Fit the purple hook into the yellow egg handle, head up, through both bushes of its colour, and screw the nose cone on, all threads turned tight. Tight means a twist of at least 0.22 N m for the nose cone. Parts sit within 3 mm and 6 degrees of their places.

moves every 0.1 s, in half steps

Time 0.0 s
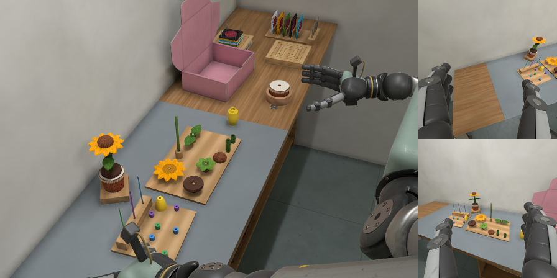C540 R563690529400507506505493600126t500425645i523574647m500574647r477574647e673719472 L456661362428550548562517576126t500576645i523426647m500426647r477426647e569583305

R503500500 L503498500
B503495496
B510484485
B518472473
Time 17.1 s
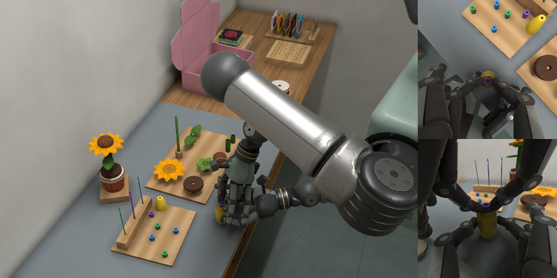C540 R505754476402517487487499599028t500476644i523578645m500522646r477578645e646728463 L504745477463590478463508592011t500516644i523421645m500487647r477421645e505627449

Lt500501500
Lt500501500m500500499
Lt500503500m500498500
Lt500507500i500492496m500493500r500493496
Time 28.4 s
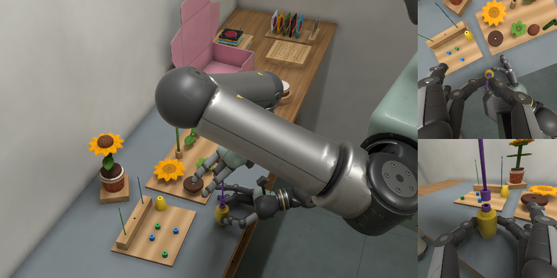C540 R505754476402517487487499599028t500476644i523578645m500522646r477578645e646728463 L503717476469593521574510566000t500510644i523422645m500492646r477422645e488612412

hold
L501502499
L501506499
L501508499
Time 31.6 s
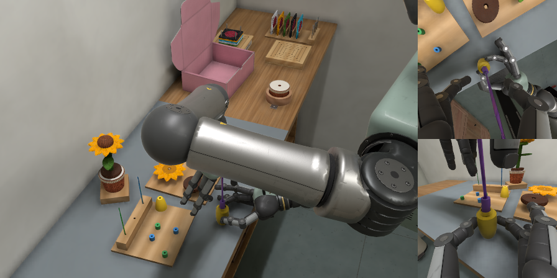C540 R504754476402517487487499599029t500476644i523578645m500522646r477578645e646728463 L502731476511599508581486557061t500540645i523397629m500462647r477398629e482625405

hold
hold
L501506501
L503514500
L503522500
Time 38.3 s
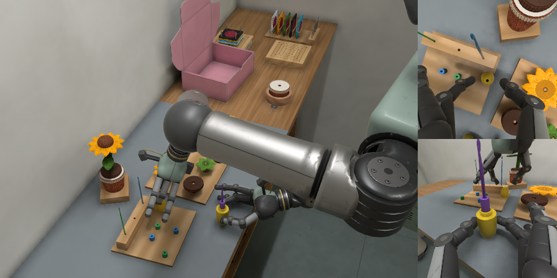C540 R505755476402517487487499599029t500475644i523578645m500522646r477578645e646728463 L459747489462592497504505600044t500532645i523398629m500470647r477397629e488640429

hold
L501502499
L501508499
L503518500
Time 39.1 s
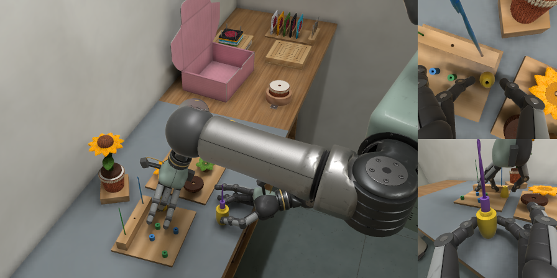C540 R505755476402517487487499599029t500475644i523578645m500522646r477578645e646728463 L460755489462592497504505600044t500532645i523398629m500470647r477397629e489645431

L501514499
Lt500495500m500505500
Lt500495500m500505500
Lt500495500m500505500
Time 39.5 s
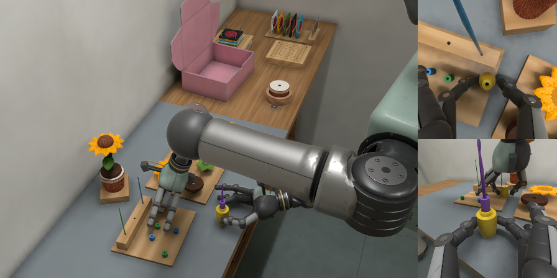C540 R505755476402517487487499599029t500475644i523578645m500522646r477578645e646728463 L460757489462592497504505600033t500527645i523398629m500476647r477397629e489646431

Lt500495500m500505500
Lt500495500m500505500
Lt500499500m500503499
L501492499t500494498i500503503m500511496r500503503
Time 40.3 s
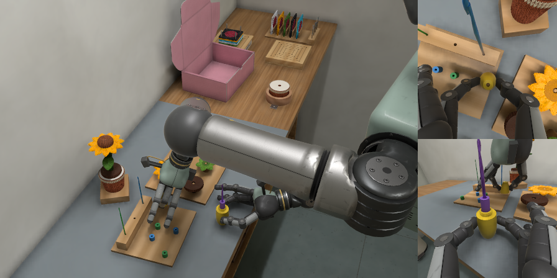C540 R504755476402517487487499599029t500475644i523578645m500522646r477578645e646728463 L461751488462592497504505600024t500523644i523403634m500481646r477403634e488642429

L549434476i500507505r500506505
L563430468i500507505r500507505
L575430466499502499500i500506504
L580434466i500506504e509434492
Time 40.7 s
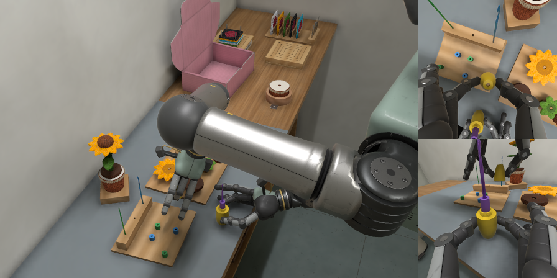C540 R505755476402517487487499599029t500475644i523578645m500522646r477578645e646728463 L474737482462593498505505600024t500523645i523411640m500481646r477410639e486632423

L585436468e522418506
L589442475r500502501e531418515
L591448481499502499500e543422528
L582462489e540442531
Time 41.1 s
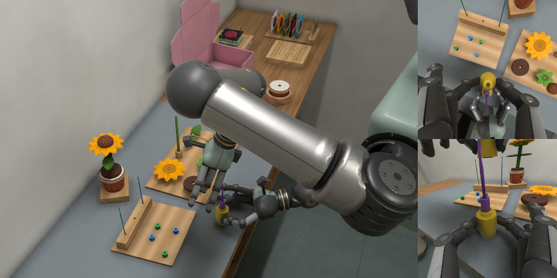C540 R505755476402517487487499599029t500475644i523578645m500522646r477578645e646728463 L492724476462593498506505600024t500523645i523415642m500481646r477413641e492615425

L568474494r500503502e530468527
L548486499e523480522
L528496501e518488519
L514500500e512494513
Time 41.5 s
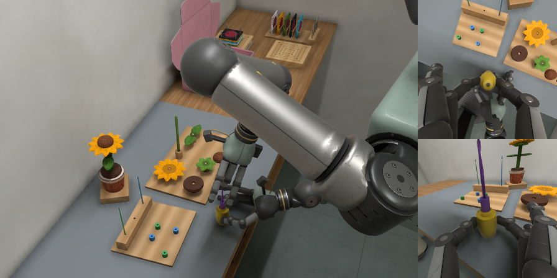C540 R505755476402517487487499599029t500475644i523578645m500522646r477578645e646728463 L503721476462593498506505600024t500523645i523415643m500481646r477415642e498609430

Lr500499499
L501500499500502500500
hold
Lr500502501
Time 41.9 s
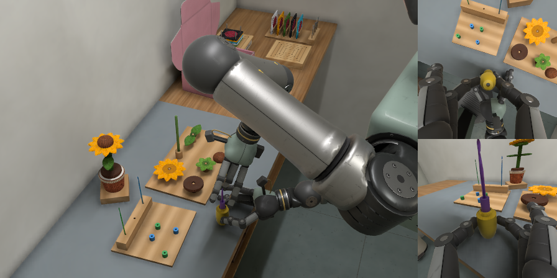C540 R505755476402517487487499599029t500475644i523578645m500522646r477578645e646728463 L503721476462593498507505600024t500523645i523415643m500481646r477415642e498608431

L501506499
L501516499501500501500
L501530499503500503500r500503501
L501540499
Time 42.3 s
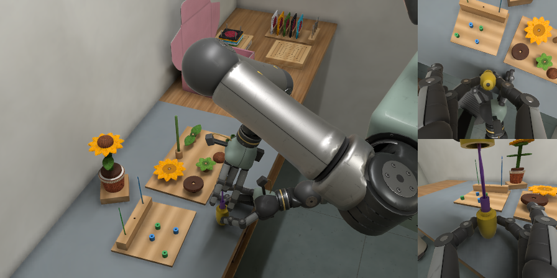C540 R505755476402517487487499599029t500475644i523578645m500522646r477578645e646728463 L503725476462592499507504600024t500523645i523415643m500481646r477417643e498611432

L501548499
L501552499r500503501
L501552499
L501550499503500500500
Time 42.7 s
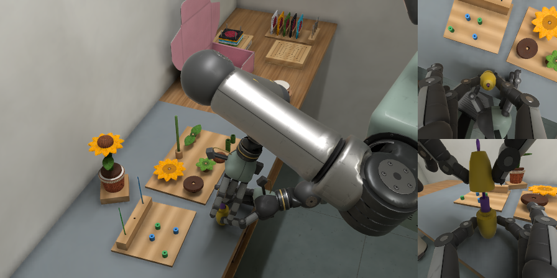C540 R505755476402517487487499599029t500475644i523578645m500522646r477578645e646728463 L503736476461592499507504600024t500523645i523415643m500481646r477421644e497619436

L501544499
L501534499
L503522500
L501514499t500489496m500515495r500501501
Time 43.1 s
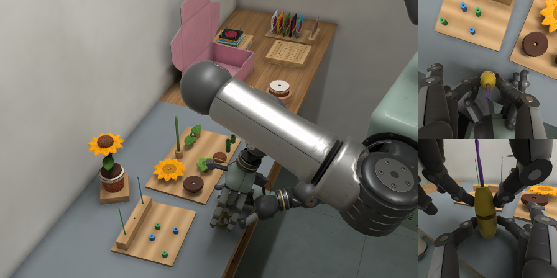C540 R505755476402517487487499599029t500475644i523578645m500522646r477578645e646728463 L503744476461592500507503600024t500523645i523415643m500481646r477421644e496625438

L503508497t500495498m500506498r500501500
L503508497t500501500m500499500r500499500
Lr500499500
L503504497499498499500t500501500m500499500
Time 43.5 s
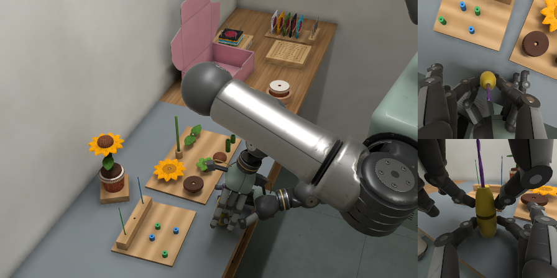C540 R505755476402517487487499599029t500475644i523578645m500522646r477578645e646728463 L503745476461592500507503600027t500524644i523415643m500479646r477421645e496626438

L500500497499498493500t500501500
L500500497499500487500t500502500m500498500r500501500
L497498497501500477500t500505500i500496497m500494500r500495497
L496498498501500469500t500506500i500491494m500493500r500488493
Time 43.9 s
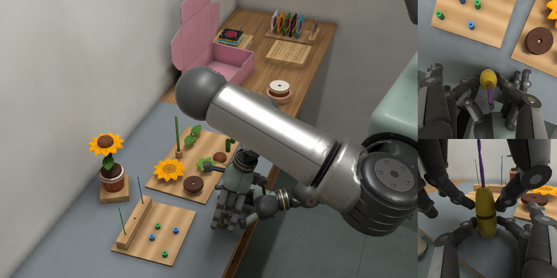C540 R505755476402517487487499599029t500475645i523578645m500522646r477578645e646728463 L503745476470595499507503600032t500527645i523415642m500477646r477420644e493626433

L494496500500500465500i500490493m500495500r500484490e468498439
L496496501500500465500t500501500i500489492r500487491
L497496503501500472500i500490492r500488492
L500498500501500477500r500492494
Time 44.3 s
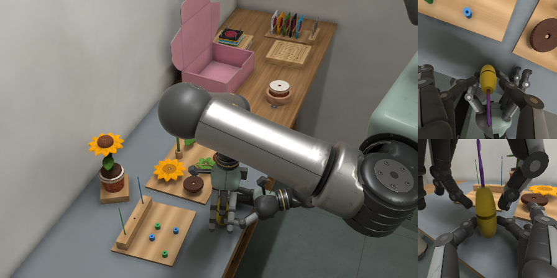C540 R505755476402517487487499599029t500475645i523578645m500522646r477578645e646728463 L503745476494600499507501600041t500530645i523403634m500472646r477404634e487627422

L501498499500500486500t500499500i500495496r500494496
Lr500497497
Li500498499
hold
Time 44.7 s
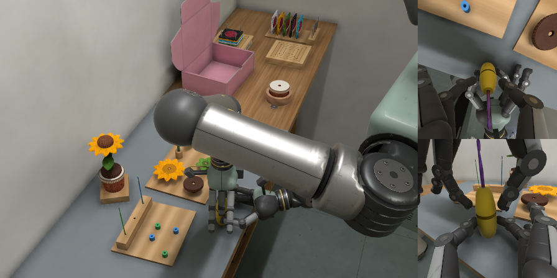C540 R505755476402517487487499599029t500475645i523578645m500522646r477578645e646728463 L503745476500600500507500600040t500530645i523398629m500472646r477399630e485627419

Rt500513496m500479492 Lr500499499
Rt500514496m500478491 L501500501500494500500
L501500501500484500500t500495499i500501500m500507499r500501502
L501498501500452500500t500498500i500499499m500501500r500499500
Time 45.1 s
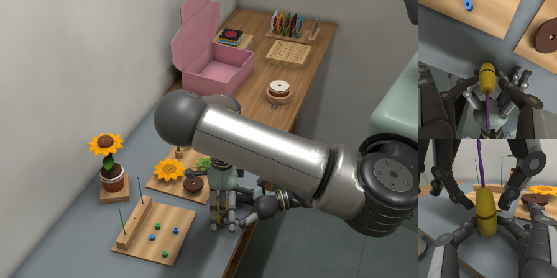C540 R505755476402517487487499599028t500475645i523578645m500522646r477578645e646728463 L503745476500600500497500600036t500528644i523400632m500475646r477398629e485628419

L500498500500416500500t500497500m500504500r500501501
L501498499500398500500t500501501m500499501r500500499
L501498499500394500500t500497501m500502501e495522494
L501500499500418500500t500496500m500504500
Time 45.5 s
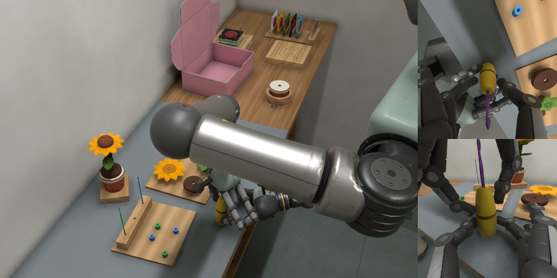C540 R505755476402517487487499599028t500476645i523578645m500522646r477578645e646728463 L503745476500600500431500573033t500527645i523400631m500476647r477401632e484633417

L500500500500452500500t500495500m500505500
L501498499500484500500t500495500m500505500
L501498501500510500500t500498500m500502500
L501498501500548500500t500493498i500500499m500511497r500498498
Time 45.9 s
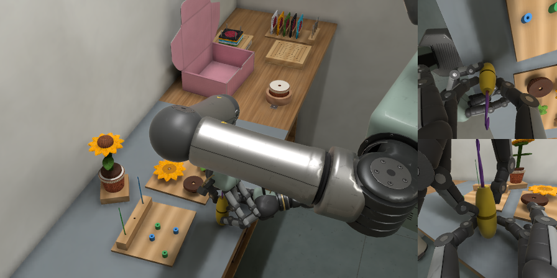C540 R505755476402517487487499599028t500476645i523578645m500522646r477578645e646728463 L503745476500600500427500569028t500524645i523400631m500478647r477402633e483634416

L503498500499586501500t500488495i500503502m500519492r500501501
L503500500500606503500t500485494i500506505m500523490r500504503e511472517
L503500500501612501500i500506504m500522491r500505504
L501498499500610500500t500485495i500504503m500523491r500506504
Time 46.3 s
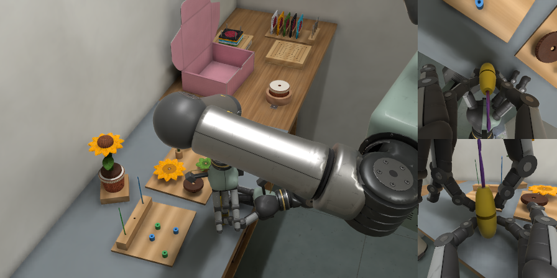C540 R505755476402517487487499599028t500475645i523578645m500521646r477578645e646728463 L503745476500600500496500600025t500522644i523408638m500480646r477406636e485629419

L501498499500612500500i500504502r500506504
L503498500500610500500i500506504e505486506
L503498500501612501500r500505503
L503498500501612501500i500506504r500505503e499502499
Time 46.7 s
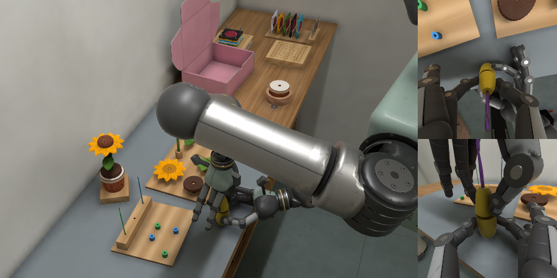C540 R505755476402517487487499599028t500475645i523578645m500521646r477578645e646728463 L503745476499600500571500570025t500522644i523413641m500480646r477412640e487625421

L503498500500612500500
L501500499500610500500i500502501r500504502
L503498500501608501500t500488496m500520493
L503498500501584501500t500495499i500499499m500509498r500501500
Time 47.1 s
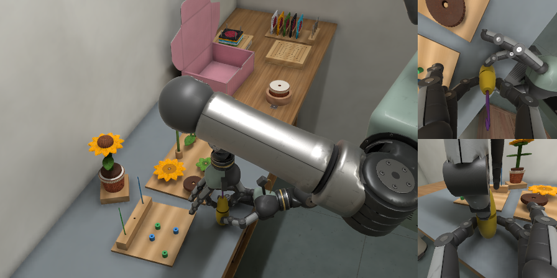C540 R505755476402517487487499599028t500475645i523578645m500521646r477578645e646728463 L503745476499600500600501498025t500522644i523416643m500479646r477417643e488623422

L503500500500550500500t500501500m500501500r500498499
L501498499500516500500m500499500
L501498499500490500500t500501500
L501500499500452500500t500501500
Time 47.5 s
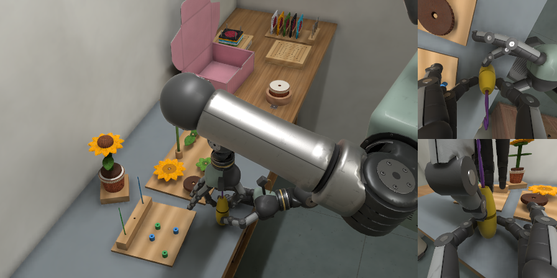C540 R505755476402517487487499599028t500475645i523578645m500521646r477578645e646728463 L503745476499600500600501493029t500524645i523415642m500477647r477415642e488621422

L501500499499414499500t500502500m500499500
L501498499499394499500t500503499m500498499
L501498499500390500500m500498499
L500498500500388500500t500502500
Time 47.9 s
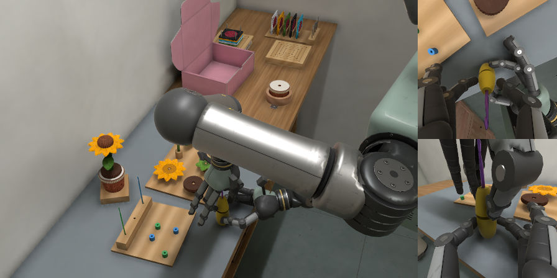C540 R505755476402517487487499599028t500475645i523578645m500521646r477578645e646728463 L503745476500600500576500564033t500526644i523415642m500475646r477414642e486627419

L500500500500390500500i500495497m500499500r500495497
L500500500500390500500i500489493r500489493
L501498499500390500500i500487491r500488492e495524494
L501498499500388500500i500490492r500491493
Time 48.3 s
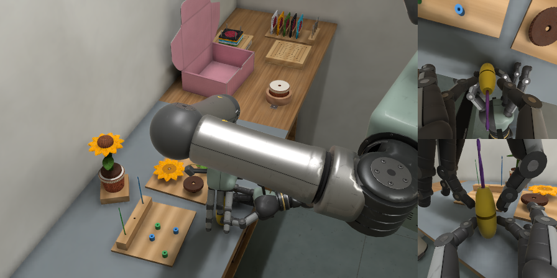C540 R505755476402517487487499599028t500475645i523578645m500521646r477578645e646728463 L503745476500600500504500600035t500527645i523405635m500475646r477404635e483633417

L503498500500388500500i500491493r500492493
L501498501500390500500t500496500m500503500
L500500500500392500500m500504500e495522491
L500500500500418500500t500496500
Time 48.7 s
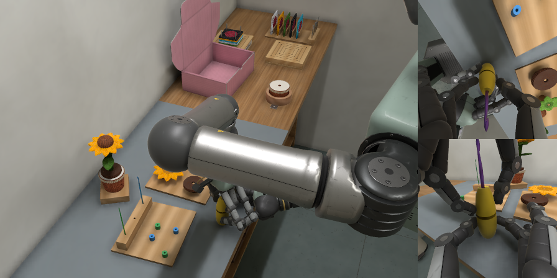C540 R505755476402517487487499599028t500475645i523578645m500521646r477578645e646728463 L502745476500600500432500573030t500524645i523398630m500477646r477401633e482639415

L503498500500450500500t500496500m500499500
L503498500500484500500t500496500
L501498499500508500500t500496500m500499500
L501498499500548500500t500497499i500501500m500507499
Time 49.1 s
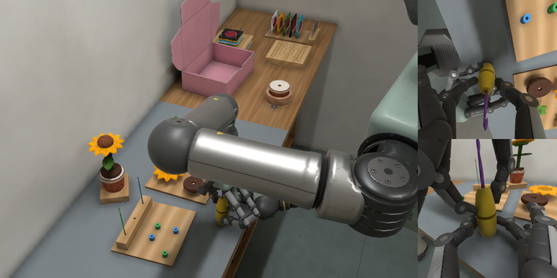C540 R505755476402517487487499599028t500475645i523578645m500521646r477578645e646728463 L502745476500600500427500568029t500522645i523398629m500475646r477401632e482640414

L504500499500586500500t500492497i500504504m500515496r500500499
L504500499500606500500t500486495i500506505m500523492r500503503e507476513
L503500500500610500500i500506505r500506504
L503500500501612501500t500485494i500506505r500506504
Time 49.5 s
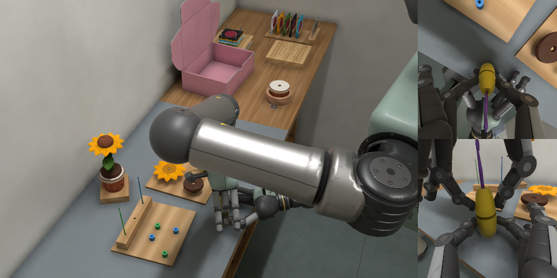C540 R505755476402517487487499599028t500475645i523578645m500521646r477578645e646728463 L503745476500600500497500600025t500521645i523404634m500479646r477406636e483635416

L501500499501612501500i500506505r500505504e509470513
L501500499500610500500i500507505r500507504
L503500500499612501500t500485495i500507505r500507504
L501500499501610501500
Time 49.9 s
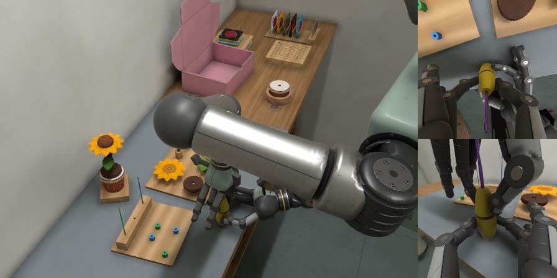C540 R505755476402517487487499599028t500475645i523578645m500521646r477578645e646728463 L503745476500600500571501570025t500521644i523411640m500478646r477414641e485629419

L501500499501612501500i500504502r500506503
L503500497500612500500i500501501r500506503
L501500499500608500500t500487496m500518494
L501500499500582500500t500495498m500508498r500499500
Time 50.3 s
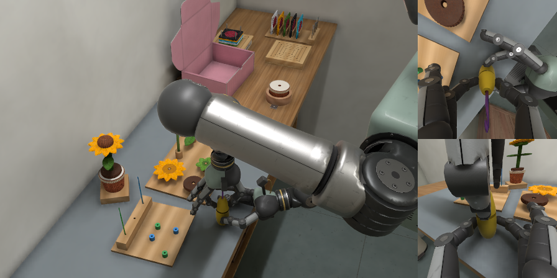C540 R505755476402517487487499599028t500475645i523578645m500521646r477578645e646728463 L503745476500600500600500498025t500521645i523412641m500478646r477420644e487624421

L501500499500550500500t500501500m500500501r500496498e508484509
L501500499500522500500m500499500
L501500499500508500500t500501500
Lt500501500m500499500
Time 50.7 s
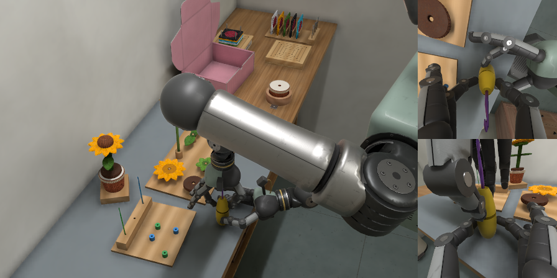C540 R505755476402517487487499599028t500475645i523578645m500521646r477578645e646728463 L503745476500600500598500482029t500523645i523412641m500476646r477416642e488622422

Lt500502500m500498500
Lt500503500
L501498501500492500500m500498500
L501498501500482500500i500499499r500499499
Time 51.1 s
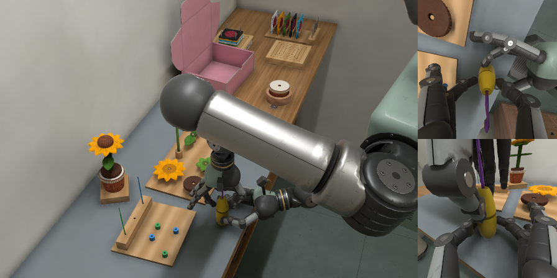C540 R505755476402517487487499599028t500475645i523578645m500521646r477578645e646728463 L503745476500600500599500487034t500526645i523412641m500474646r477415642e488622422

L501498499500452500500t500502500i500493495m500500499r500491494
L501498499500416500500i500490492m500501500r500487492
L501498499500396500500i500488491m500500501r500486490
L500498500500390500500m500500501r500490493
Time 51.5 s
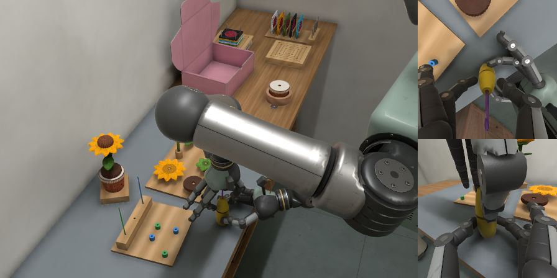C540 R505755476402517487487499599028t500475645i523578645m500521646r477578645e646728463 L503745476500600500588500547035t500527645i523402633m500474647r477402633e486626420

L500498500500390500500i500494495r500495496
L501498501500390500500e492524491
L503500500500390500500r500496496
L501500499500388500500i500498498r500498498
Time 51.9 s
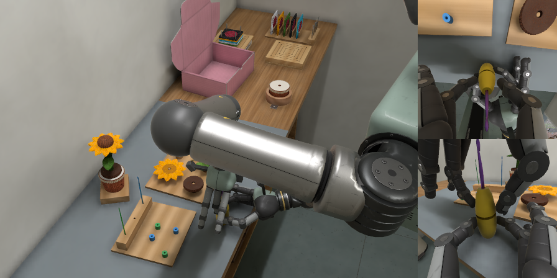C540 R505755476402517487487499599028t500475645i523578645m500521646r477578645e646728463 L503745476500600500524500597035t500527645i523400631m500474647r477399630e484632417

L501498499500388500500i500497497
L500498500500390500500t500499500i500498498m500502500e496522496
L500498500499390499500t500496500m500505500
L501498501501392499500t500495500m500506500
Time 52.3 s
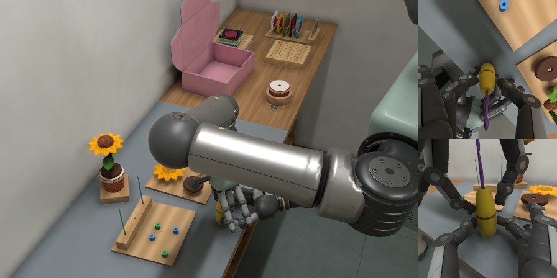C540 R505755476402517487487499599028t500475645i523578645m500521646r477578645e646728463 L502745476500600499446501584031t500526645i523400632m500477647r477398629e482637415

L503500500500418500500m500506500
L503500500500450500500t500495500i500497497m500501499
L503498500500484500500t500498499m500505498
L503498500500508500500t500493497i500499499m500514495r500504503
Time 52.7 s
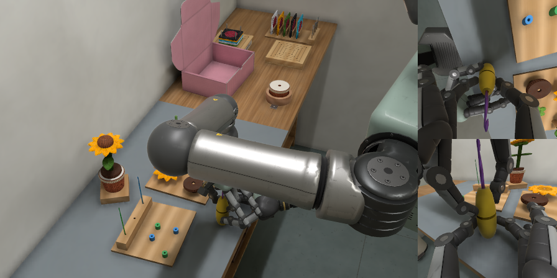C540 R505755476402517487487499599028t500475645i523578645m500521646r477578645e646728463 L503745476500600500423500564028t500523645i523401632m500478647r477398629e482640414

L503500500500548500500t500488496i500502502m500523492r500506505
L503500500500586500500t500485495i500505504m500524491r500506505e505476512
L503498500500606500500i500507505r500506505
Rt500515495m500479492 L503498500501608501500i500506505r500506505
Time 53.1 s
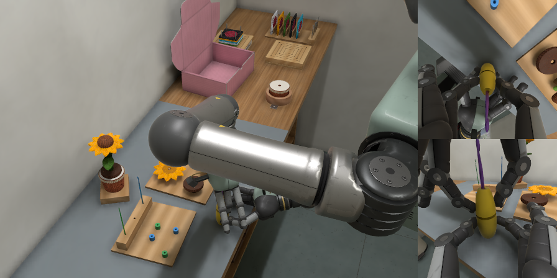C540 R505755476402517487487499599028t500475645i523578645m500521646r477578645e646728463 L503745476500600499476501597025t500522644i523407637m500480646r477405635e483636416

L503500500501610501500i500506504r500507505
L503500500500612500500i500506504r500507504
L503500500500612500500r500506504e509470513
L503500500501610501500i500504503r500507504
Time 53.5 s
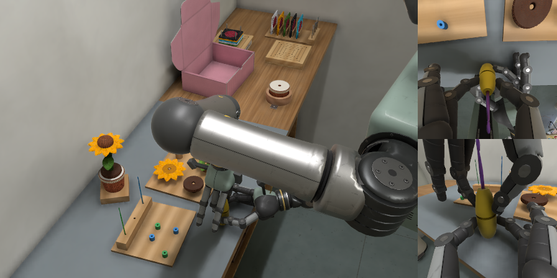C540 R505755476402517487487499599028t500475645i523578645m500521646r477578645e646728463 L502745476500600500555500583025t500522644i523413641m500480646r477412640e484631418

L503498500501610501500i500503502r500507504
L501500499500612500500
L501500499500612500500i500498499r500504502
L503500497501610501500t500488496i500498499m500519493e514470515
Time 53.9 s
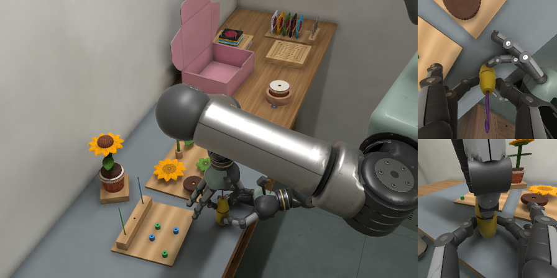C540 R505755476402517487487499599028t500475645i523578645m500521646r477578645e646728463 L502745476500600500599500517025t500522644i523414642m500480646r477419644e486626420

L504500499501584501500t500495499i500499500m500508498r500500499
L503500497499550501500t500501500i500502501m500500501r500498499
L501500499500516500500m500499500r500498499
L501500499500490500500t500501500
